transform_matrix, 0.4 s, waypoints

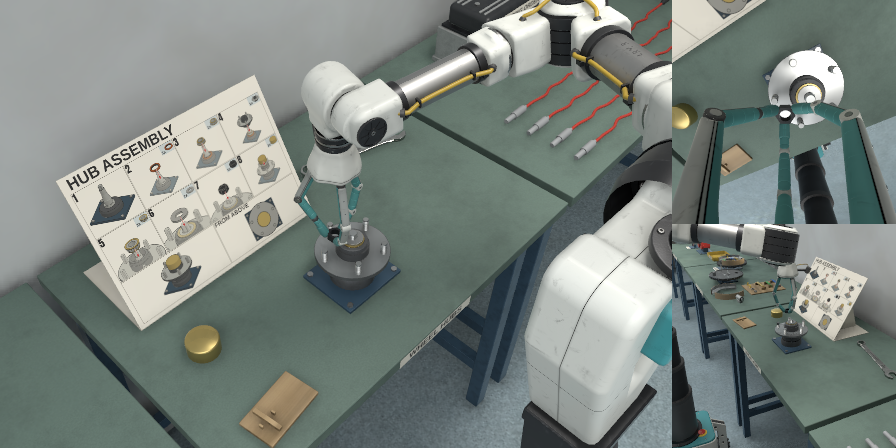R 516 -86 145, 0 0 -100, -82 -57 0, 18, tips 0 -14 198, 14 9 199, -13 8 199. Base. Camera -103 490 1043, 51 -48 -72, -68 -73 0
matrix: 0.575 -0.818 0.003 0.516 -0.818 -0.575 0.002 -0.086 0.000 -0.004 -1.000 0.145; gripper: 0.018; thumb: 0.000 -0.014 0.198; index: 0.014 0.009 0.199; middle: -0.013 0.008 0.199
base: 0.000 0.000 0.000

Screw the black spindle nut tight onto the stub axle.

matrix: 0.740 -0.672 0.003 0.515 -0.672 -0.740 -0.004 -0.128 0.005 0.001 -1.000 0.141; gripper: 0.024; thumb: 0.000 0.010 0.188; index: -0.019 -0.011 0.182; middle: 0.020 -0.012 0.181
